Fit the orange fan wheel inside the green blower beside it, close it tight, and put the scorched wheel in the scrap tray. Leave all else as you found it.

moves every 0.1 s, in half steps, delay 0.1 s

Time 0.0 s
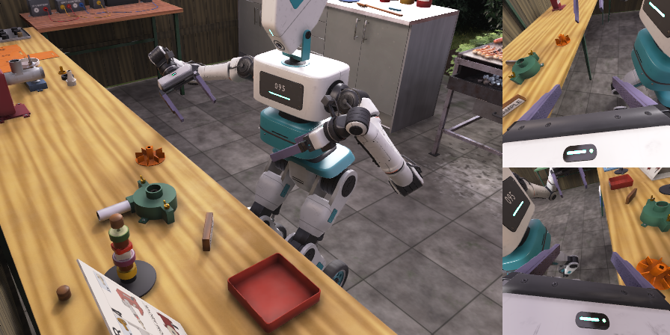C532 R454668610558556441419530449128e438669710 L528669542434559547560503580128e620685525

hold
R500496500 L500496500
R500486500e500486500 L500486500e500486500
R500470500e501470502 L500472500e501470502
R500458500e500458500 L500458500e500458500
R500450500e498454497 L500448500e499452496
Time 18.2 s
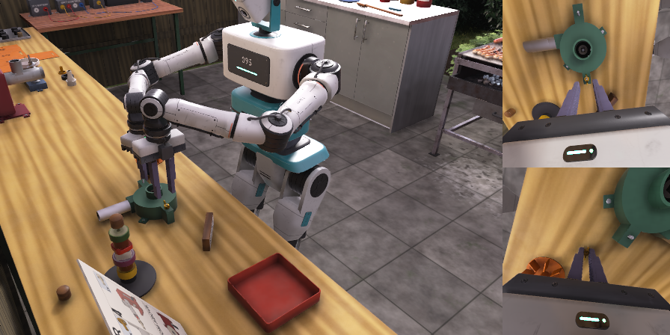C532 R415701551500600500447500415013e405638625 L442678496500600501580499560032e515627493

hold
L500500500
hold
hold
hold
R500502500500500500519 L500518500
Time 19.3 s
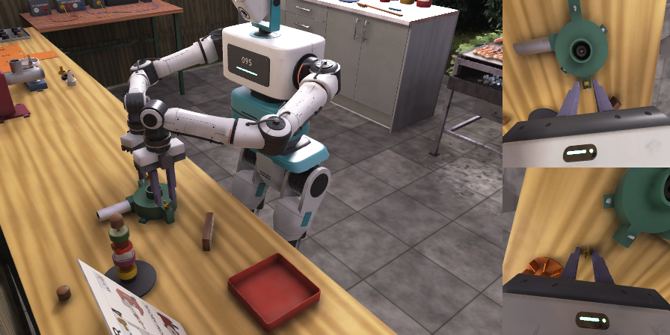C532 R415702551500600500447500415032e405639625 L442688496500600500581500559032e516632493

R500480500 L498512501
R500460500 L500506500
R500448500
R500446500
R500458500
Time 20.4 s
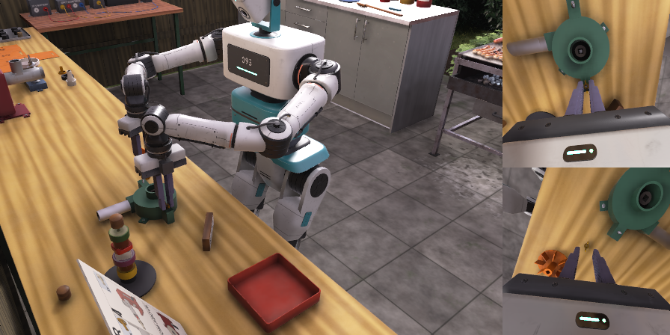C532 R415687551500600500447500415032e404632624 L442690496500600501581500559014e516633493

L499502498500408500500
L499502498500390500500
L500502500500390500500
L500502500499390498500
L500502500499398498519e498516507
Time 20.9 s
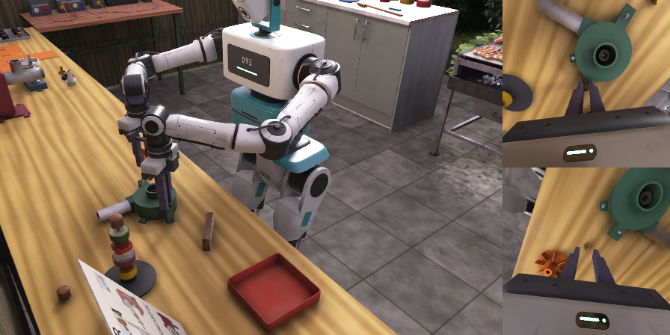C532 R415687551500600500447500415032e404632624 L441690496500600501508499600014e515635494

L500502500500436500500
L500502500500476500500
hold
hold
hold
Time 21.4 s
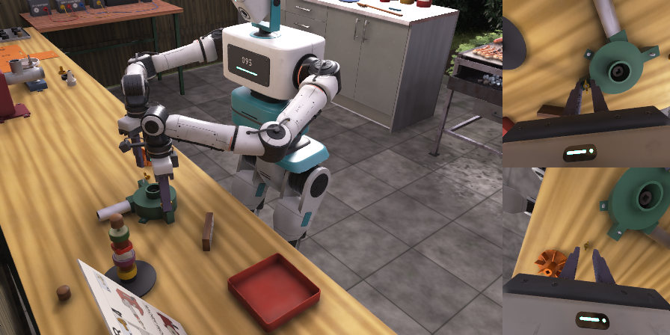C532 R415687551500600500447500415032e404632624 L442690496500600500469500595033e515636494

L497498500
L487494493
L475490484
L475492471
L484496459
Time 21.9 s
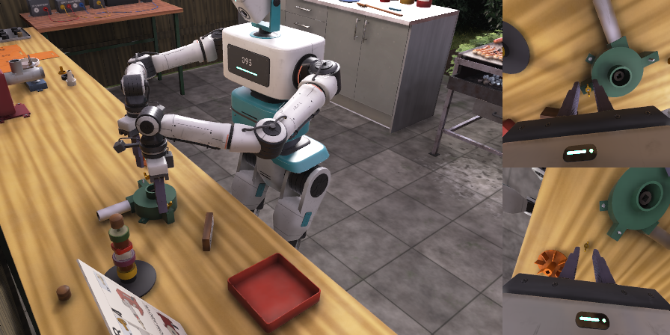C532 R415687551500600500447500415032e404632624 L437689493500600501470500595033e511634496

L508500458
L531500468
L553500487
L563500512
L552500531
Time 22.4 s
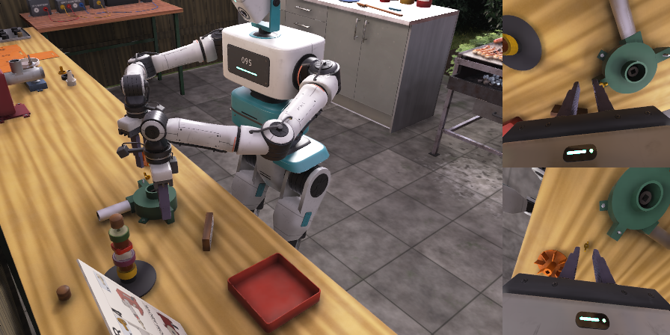C532 R415688551500600500447500415032e404632624 L446688488500600500469500595033e520635491

L523500543
L493500543e490490503
L470500536
L449500512
L437500488
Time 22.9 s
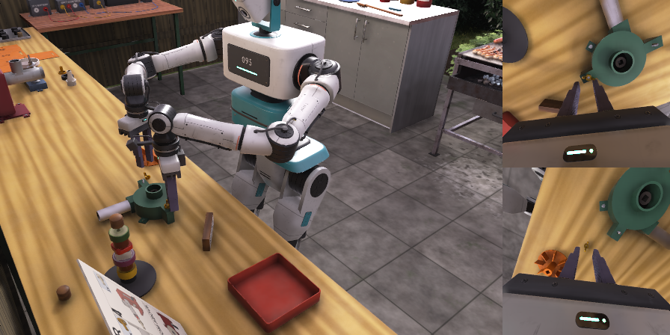C532 R415687551500600500447500415032e404632624 L444688496501600500469500595033e517634493

L450500468
L478500459
L509500455
L530500464
L553500487
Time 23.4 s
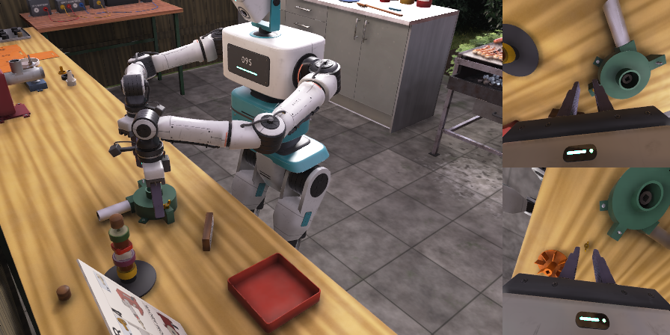C532 R415687551500600500447500415032e404632625 L440688487500600501470499595033e514631494

L563500512
L552500531
L523500543
L493500543
L470500536
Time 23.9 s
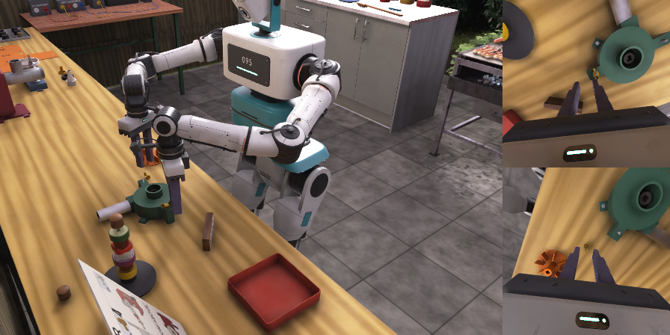C532 R415687551500600500447500415032e404632624 L449688494500600500469500595032e522634490

L447500513
L437500488
L450500468
L477500457
L507498457
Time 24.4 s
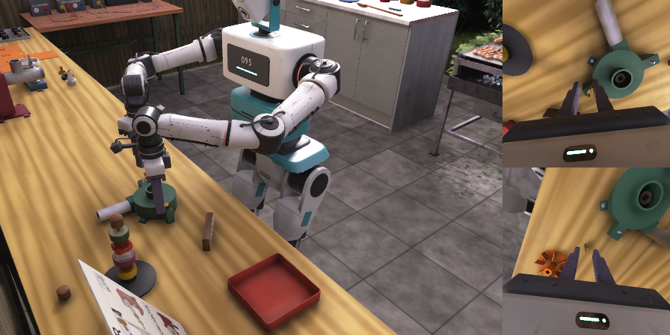C532 R415687551500600500447500415032e404632625 L437688491501600501470499595033e511631496

L532498466
L553500487
L563500512
L550502532
L523500543
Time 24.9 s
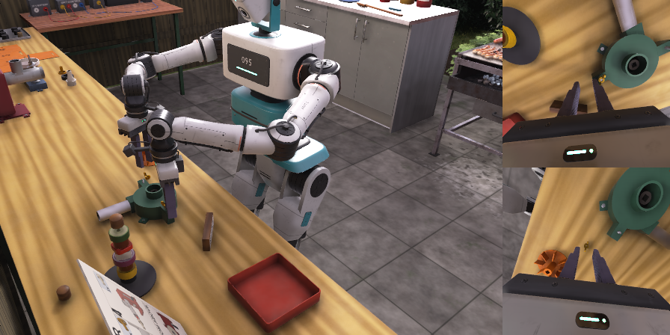C532 R415687551500600500447500415032e404632624 L449688489499600500469500595032e523633489

L493500543
L468500534
L447500513
L437500488
L450498468
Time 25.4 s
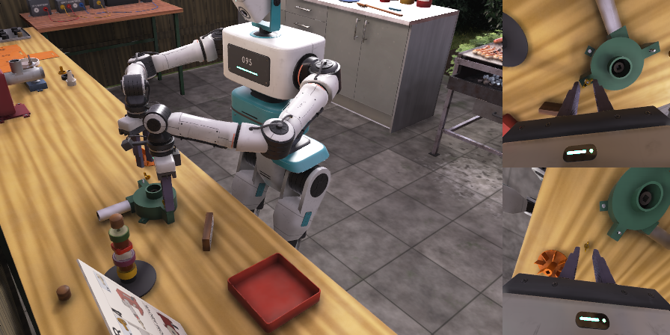C532 R415687551500600500447500415032e404632624 L440688495501600501470500595033e514632494

L477498457
L507500457
L532500466
L553500487
L563500512
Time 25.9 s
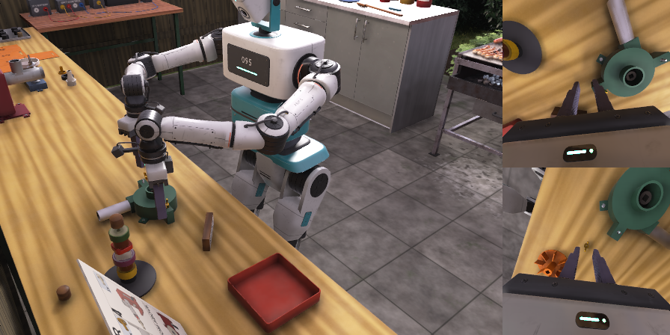C532 R415688551500600500447500415032e404632625 L443688486500600500469499595033e517631492

L550500532
L523500543
L493500543
L471500535
L453500514
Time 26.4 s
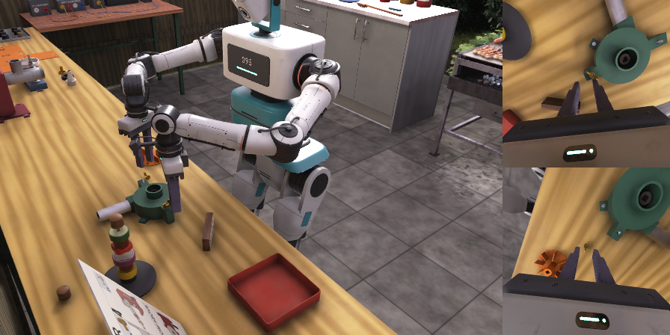C532 R415687551500600500447500415032e404632624 L446688496500600500470500595033e520633491

L445500487
L458500469
L479500466
L498500494
L508500524
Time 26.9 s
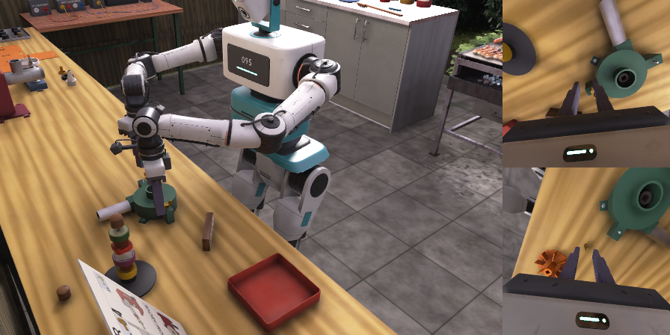C532 R415687551500600500447500415032e404632624 L438688491500600501470499595033e512630495

L516504531
L520508523e520520493
L514508512
hold
hold
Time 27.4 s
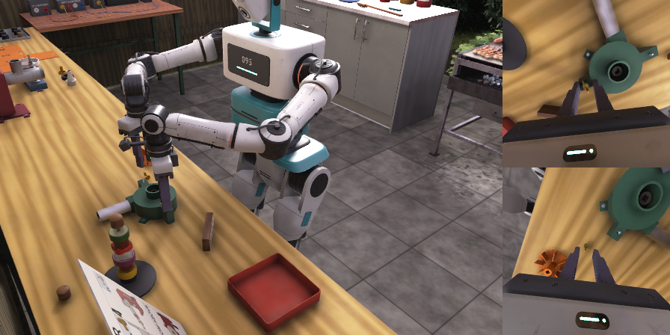C532 R415687551500600500447500415032e404632624 L441689496500600500470500595033e516634494

L500500500500472500500
L500500500500450500500
L500500500500464500500
hold
L500500500500498500500
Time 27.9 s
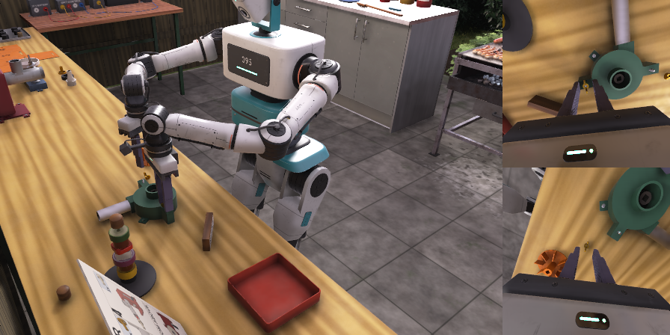C532 R415687551500600500447500415032e404632625 L441689496500600500447500585033e515634494

L500500500500500500468
hold
hold
hold
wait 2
L500498500500498500500
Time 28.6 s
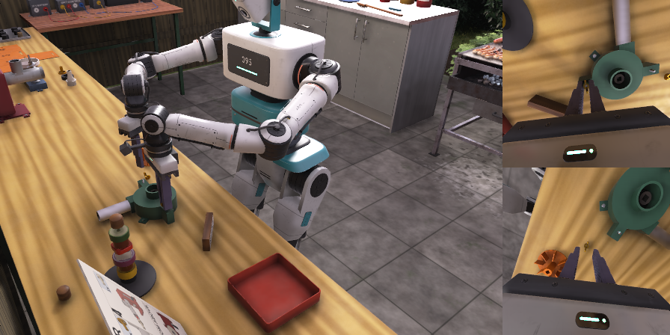C532 R415687551500600500447500415032e404632624 L441689496500600500447500585014e516634494

L500496500500486500500
L500492500500476500500
L500494500500482500500
hold
hold
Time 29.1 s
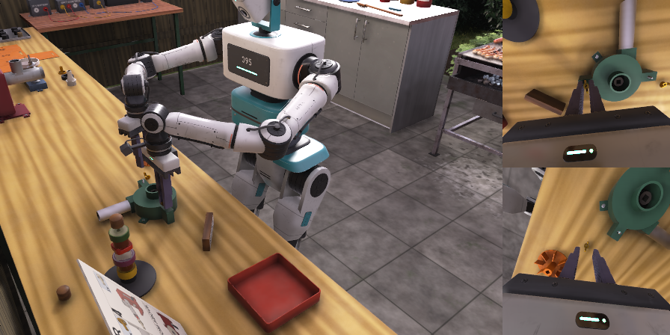C532 R415687551500600500447500415032e404632625 L441688496500600500437500578014e515634494

R504490489493510500540 L502480499500498500500
R510478477483522501540 L507466492500494500500
R516470465476532498540 L521482471500478500500
R520466457470540493540 L535512450500464500500
R522466453465542491540 L542532440500454500500
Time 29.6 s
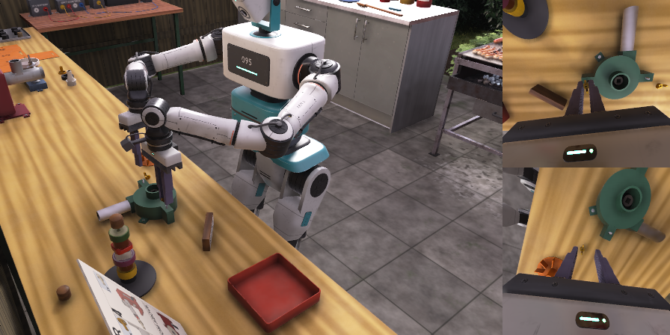C532 R418682545500599486432489427064e403633627 L445684492500600500429500570014e519633491

R523468455464542490531 L544538439500452500500
R522474453465542487500 L540544447500458500500
R522480453465542484500 L530550460500468500500
R522484453465542484500 L516546478499484498500
R520490454465542484500 L504538492
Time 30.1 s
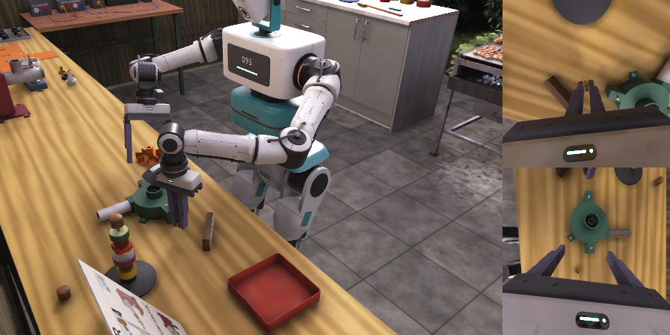C532 R424675532499589454408481466104e404639632 L454696478500600501408500540014e528639488

R519496455464540482500 L500528500
R519500455463538481500e520558510 L498520501
R518502461467532480500
R517504467471526482500
R512506476479520486500 L500502500
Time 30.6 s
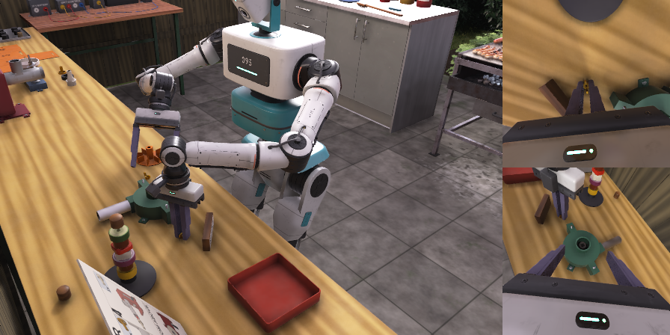C532 R429674521492571430400493504104e409652634 L455702478500600500408500539014e528641489

R508506484485512491500
hold
hold
R500500500500500500500
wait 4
R497520487500500500467 L500502500500500500519
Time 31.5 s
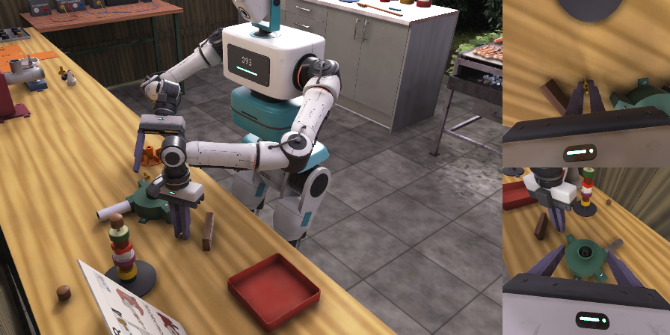C532 R430675518491565424401500512104e411656635 L454702478500600500408500540014e528641489

R496540472
R496548468
R495544471
R497534477
R498524484500500500460 L500496500
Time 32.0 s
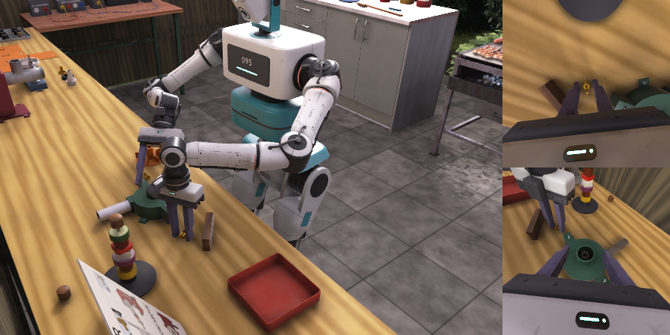C532 R429685511491565425401500512071e414660631 L455702478500600500408500540033e529641489

R498512491500500500460 L500480500
R499504496500500500460 L500460500
R499504498500500500490 L500448500
R499504498500500500490 L499446498
R499504498500500500490 L500458500
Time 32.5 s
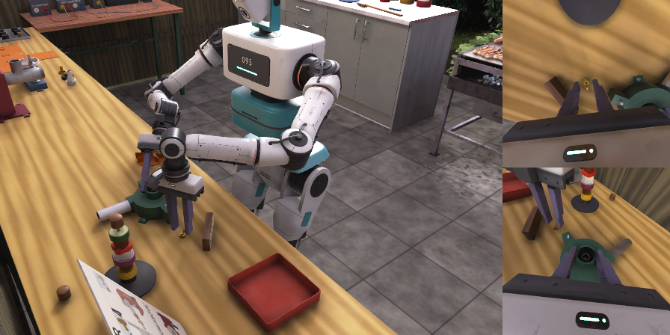C532 R429687509491565424401500512048e415661630 L455693478500600500408500540033e528636488

L500472500
L500488500
L499496498
hold
hold
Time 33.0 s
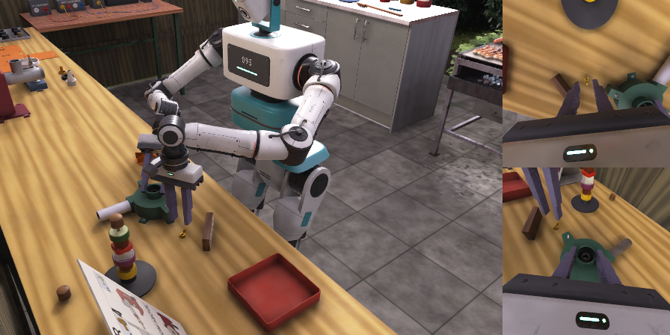C532 R429687509491565424401500512048e415661630 L455688478500600500408500540033e528635487

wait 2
R499488498
R497472500
R492454503500502500500
R481448512500506500500
R451464535500512500500
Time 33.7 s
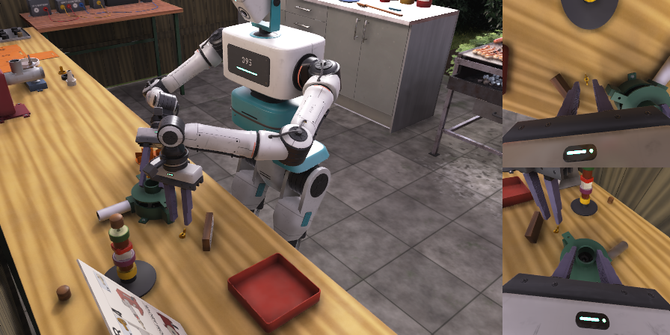C532 R427679511489565425401500514048e413657630 L455688478500600500408500540033e528635487

R422486560500520500500 L500498503501500502538
R406498572500524500500e480488573 L494490512499508508500
R403500574503524500500 L487480523497518515500
R400500574501526502500 L482470532491528522500
R399502575500526500500 L476466541488536527500
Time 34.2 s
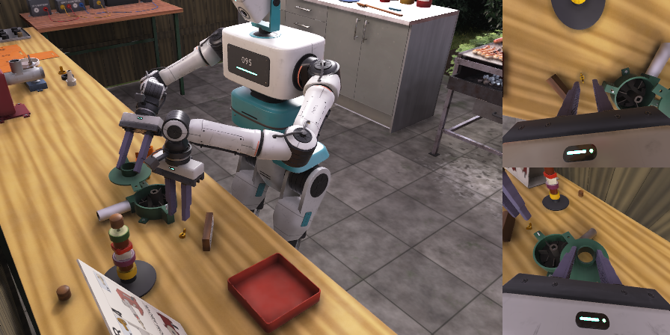C532 R403678529474566429406500535048e408654648 L452684482489599498414492551051e532635486

R402502576500526500500 L474466548484540532500
R406504572498524501500 L474470548484540532500
R422520560498520501500 L474476548482538532500
R441538545498516501500 L472482549480538530500
R467556526500510503500e511508524 L472488549478538530500
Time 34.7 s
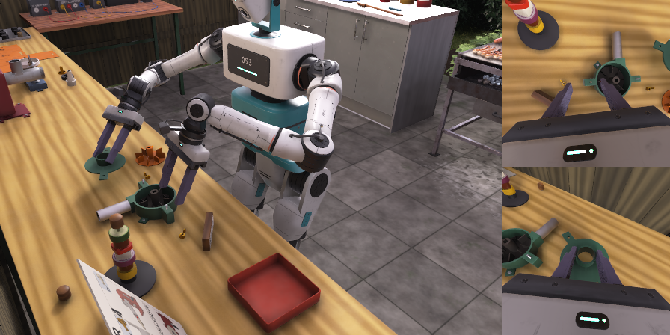C532 R380682546460565435415501553048e409652664 L445676496458590490443482580071e542638484

R487566510501504502500 L474494548478538530500
R498560501 L473502551478538530500
R500548500 L475506549475536529500
R500530500 L480508546476530528500
R501518502 L484510538480524523500
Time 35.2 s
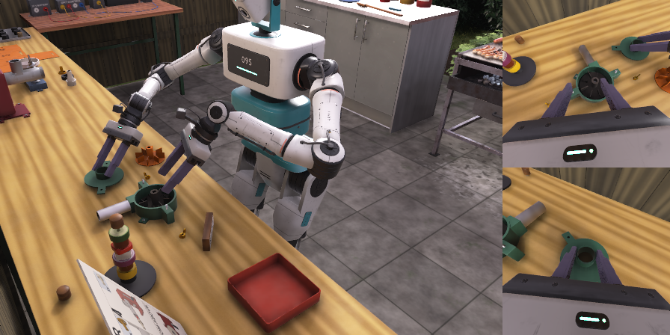C532 R378696548459565436416500554048e412656666 L438676509432573490477493597071e550644485

R503510500 L488508527485516517500
L491506517490510510500
L495504506494506505500
L498502501498502501500
L500500500
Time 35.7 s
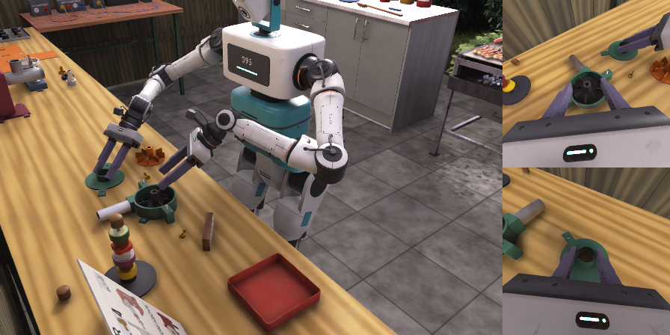C532 R379697548459565436416500554048e412657666 L436678513425566490487500599071e552647486

hold
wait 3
R500504500500500500530 L486520498500500500475
L472538496
L468548497
L469544496
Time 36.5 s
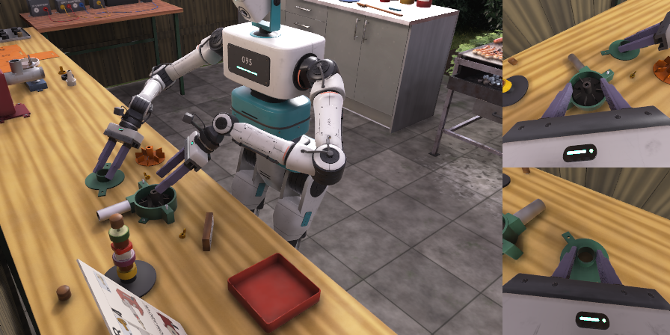C532 R379698548459565436416500554064e412657666 L432683513425566490487500599052e549651488

L478534497
R501494502 L485524497500500500460
R506480511 L492512499500500500460
R510466520 L497504500500500500475
R515456526
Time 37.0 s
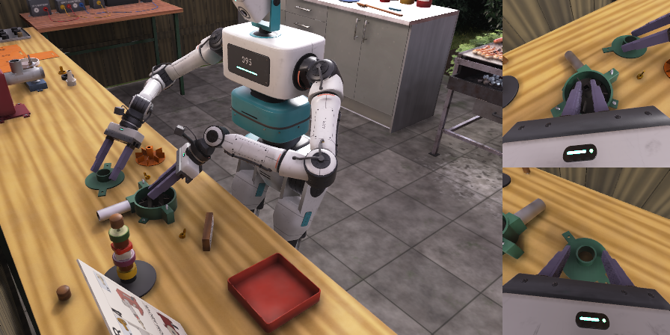C532 R380695549459565436416500554078e412655668 L427690512425566490487500599022e547653490

R518452527
R514462522
R509476515
R505490506
hold
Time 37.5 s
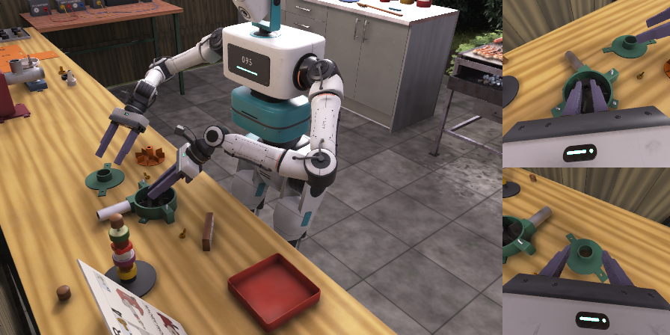C532 R383685555459565436416500554078e411651673 L427690512425566490487500599022e546653490

hold
L499492498
L499478498
L497466500
R501498502 L498456501
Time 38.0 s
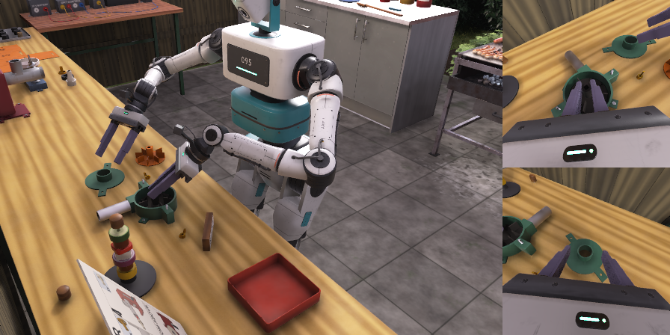C532 R383686555459565436416500554078e411651673 L427688512426567491487499599022e546652489

L500456500
L500454500
L502454499
L503458500
L504476502
